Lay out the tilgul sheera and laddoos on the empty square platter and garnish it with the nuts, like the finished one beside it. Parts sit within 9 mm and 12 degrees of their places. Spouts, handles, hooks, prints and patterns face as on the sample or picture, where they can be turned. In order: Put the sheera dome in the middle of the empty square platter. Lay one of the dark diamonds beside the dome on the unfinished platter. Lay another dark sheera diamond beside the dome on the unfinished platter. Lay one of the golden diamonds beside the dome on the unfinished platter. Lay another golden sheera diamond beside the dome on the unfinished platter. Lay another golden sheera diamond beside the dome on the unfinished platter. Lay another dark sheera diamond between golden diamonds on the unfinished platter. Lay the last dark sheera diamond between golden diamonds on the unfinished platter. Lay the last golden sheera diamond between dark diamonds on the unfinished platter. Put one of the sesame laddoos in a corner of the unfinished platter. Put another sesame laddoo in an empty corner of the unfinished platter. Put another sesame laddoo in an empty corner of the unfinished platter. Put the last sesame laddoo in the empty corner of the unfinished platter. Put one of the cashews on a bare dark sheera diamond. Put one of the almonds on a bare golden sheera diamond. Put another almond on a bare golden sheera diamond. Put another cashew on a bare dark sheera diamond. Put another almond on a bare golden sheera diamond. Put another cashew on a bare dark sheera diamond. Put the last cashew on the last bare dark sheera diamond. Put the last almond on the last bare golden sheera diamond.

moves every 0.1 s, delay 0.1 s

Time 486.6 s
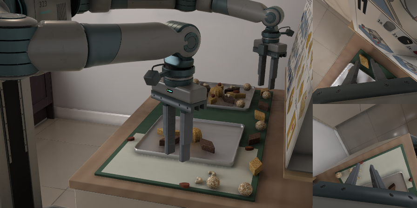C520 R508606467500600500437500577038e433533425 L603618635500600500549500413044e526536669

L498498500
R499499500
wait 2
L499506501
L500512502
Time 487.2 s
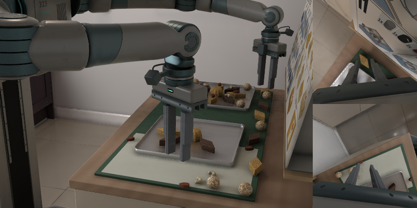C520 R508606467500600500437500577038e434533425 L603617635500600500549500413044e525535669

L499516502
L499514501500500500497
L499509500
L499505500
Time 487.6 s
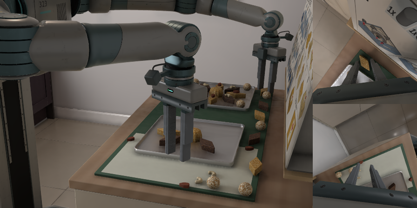C520 R508606467500600500437500577038e433533425 L603622636500600500549500413044e526538668

L499502500500500499497
hold
L498499501500500500497
hold
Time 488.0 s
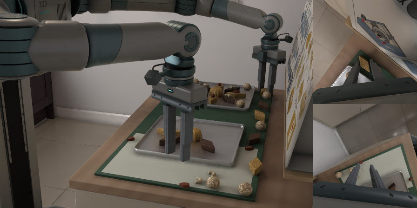C520 R508606467500600500437500577038e433533425 L603624636500600500549500413038e526539668

L499499500500500500497
hold
L499499500500500500497
hold
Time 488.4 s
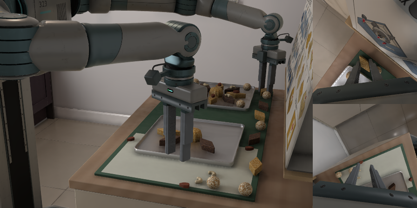C520 R508606467500600500437500577038e433533425 L603624636500600500549500413032e526539668

L498498500500500500497
hold
hold
L499490500
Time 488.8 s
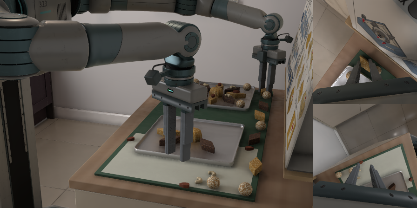C520 R508606467500600500437500577038e433533425 L603624636500600500549500413029e526539668

L499481500
L498472500
L496469498
L492474488500503500500e501485499
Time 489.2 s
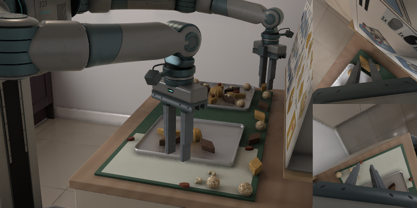C520 R508606467500600500437500577038e433533425 L603618636500600500549500413029e525537669

L486484476500507500500
L479493462500512500500
L473497451500516500500
L469498444500518500500e504497488
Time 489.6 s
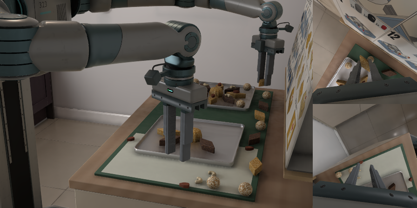C520 R508606467500600500437500577038e433533425 L598613626500600500540500408029e525532670

L467498441500519500500e506496483
L467499440500519500500e506497480
L467500441500519501500e508500474
L467500441500519501500e508502472
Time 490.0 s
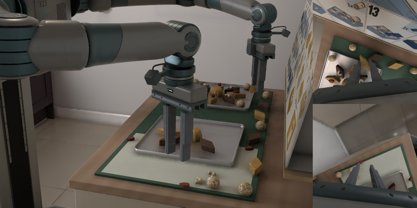C520 R508606467500600500437500577038e434533425 L586612605501600500517500402029e526530666

L467499441500519501500e507499470
L467499441499519500500
L467499441499519500500
L467499441499518500500
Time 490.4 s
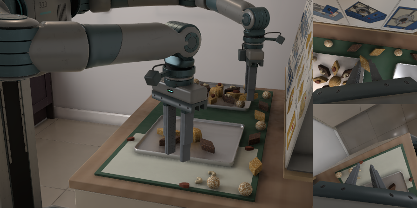C520 R508606467500600500437500577038e434533425 L575613584500600500493500400029e529530656

L467502441500518501500
L467504442500519501500e505504455
L467506442500519500500e504503451
L467507442499519500500e502504451
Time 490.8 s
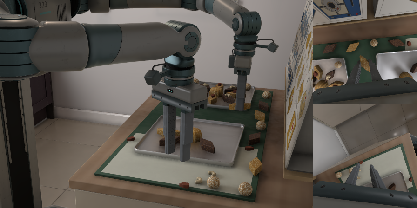C520 R508606467500600500437500577038e433533425 L563614562500600500470500405029e531531642

L467508442499519500500
L468507442499519500500
L468507442499518500500
L470506445500517500500
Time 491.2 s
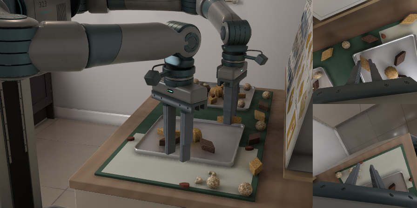C520 R508606467500600500437500577038e433533425 L551617541500600500448500414029e531533625

L472506451500516500500e491507451
L480504464499512500500e493504464
L487502479499507499500
L494502492
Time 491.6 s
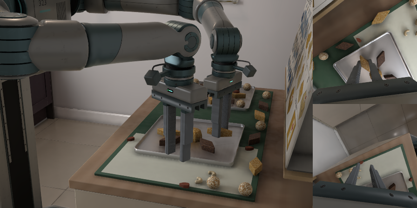C520 R508606466501600500437500577038e434532425 L542619525500600500434500425029e528535608

L498498498499501500500
hold
L499499501
hold
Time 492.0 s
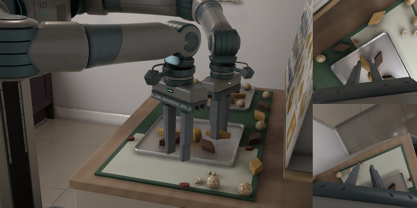C520 R508606467500600500437500577038e434533425 L541619523500600500433500426029e527535606

hold
hold
hold
L500499502
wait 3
L499503502
L499508502
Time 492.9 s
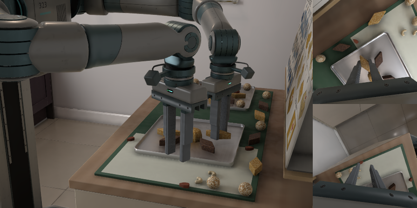C520 R508606467500600500437500577038e434533425 L541619523500600500433500426029e527535606

L499510502
L499508501
hold
L499502501500500500509
